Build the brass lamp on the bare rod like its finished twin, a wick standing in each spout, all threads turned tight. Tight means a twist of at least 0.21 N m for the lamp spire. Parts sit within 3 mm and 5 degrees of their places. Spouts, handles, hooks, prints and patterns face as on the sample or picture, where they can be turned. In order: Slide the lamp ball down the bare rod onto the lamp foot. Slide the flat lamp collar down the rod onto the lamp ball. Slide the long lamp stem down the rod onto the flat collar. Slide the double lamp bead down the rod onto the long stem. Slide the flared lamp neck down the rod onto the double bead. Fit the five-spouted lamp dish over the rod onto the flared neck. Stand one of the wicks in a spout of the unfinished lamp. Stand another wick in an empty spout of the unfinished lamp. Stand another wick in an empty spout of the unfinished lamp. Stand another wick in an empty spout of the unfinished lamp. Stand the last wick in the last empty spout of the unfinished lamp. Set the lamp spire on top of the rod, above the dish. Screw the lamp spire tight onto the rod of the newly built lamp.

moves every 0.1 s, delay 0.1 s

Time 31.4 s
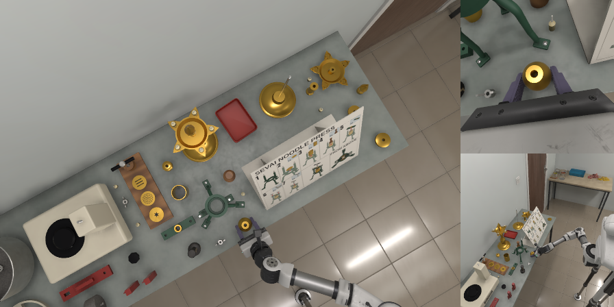C585 R520817209469577556588500547051e619745147

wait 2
R500496500
R501489498
R502478496
R503467492501499500500e508475499
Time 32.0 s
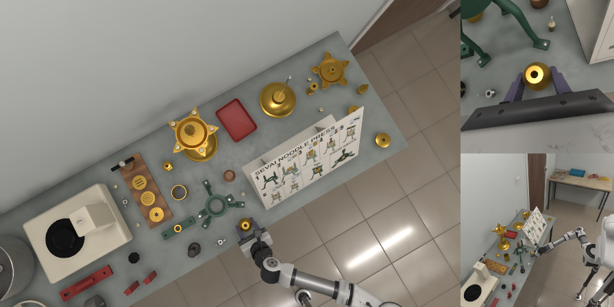C585 R520814209470577556588500547051e620743147

R496459489501497500500
R485458487500493500500
R472460485500489500500
R463463484500486500500
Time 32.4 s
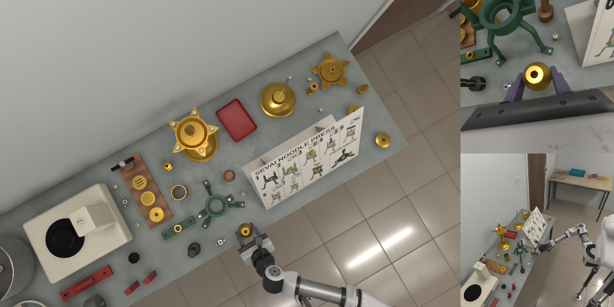C585 R517798204466577554585500553051e620730149

R458465483500485500500
R457466483501485500500e478473515
R457466482501484501500e475474514
R457466482500484501500e474476513
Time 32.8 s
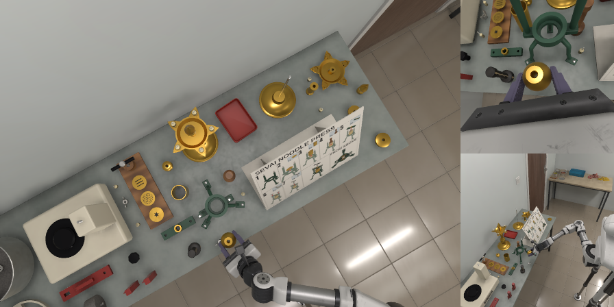C585 R499784198456577546572500570051e610719155

R457465483500484501500e473477512
R458466483501485500500e472479511
R458466483501485500500e472480510
R458466483500485500500
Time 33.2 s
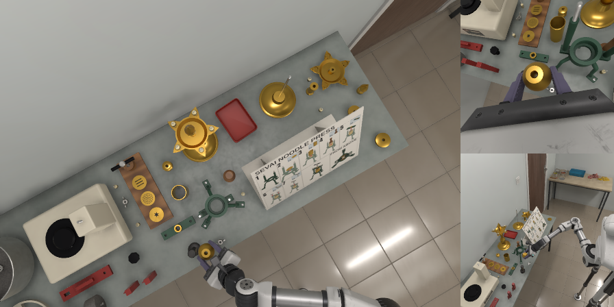C585 R481770191446577535554500584051e599710160

R458465483500485501500
R458466483501485501500
R458466484501485501500
R459467484500484500500
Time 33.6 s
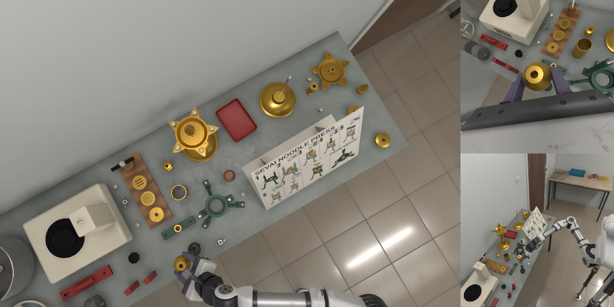C585 R463757185440577522534500594051e586706164

R461468485500485500500
R465471486500487501500
R472477489500490501500
R480484492500493501500
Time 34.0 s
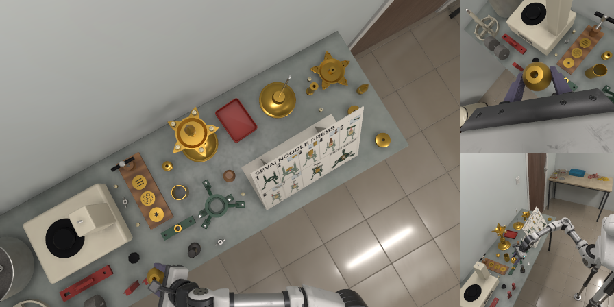C585 R447744179437577509514500599051e572705167

R488489495501496500500
R493493497501498500500
R496495498500499500500
hold
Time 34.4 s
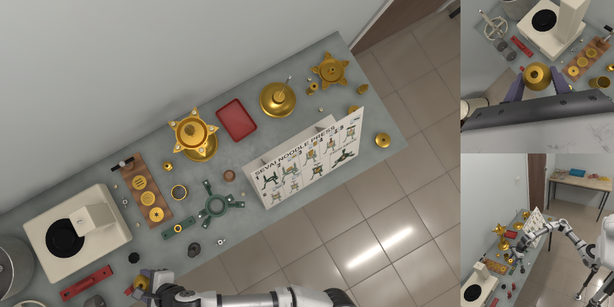C585 R442741177436577506509500600051e569705167

hold
hold
hold
B501498500
B501495500
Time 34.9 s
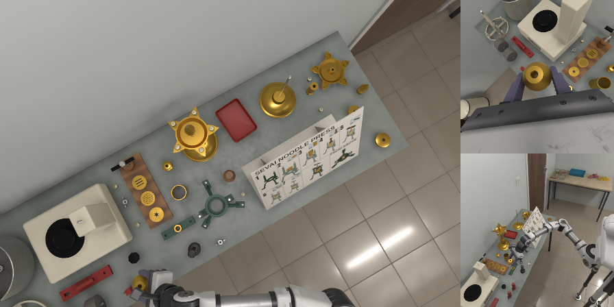C585 R441740177436577505509500600051e568705167

B502493500
B503491499
B504488499
B504485499
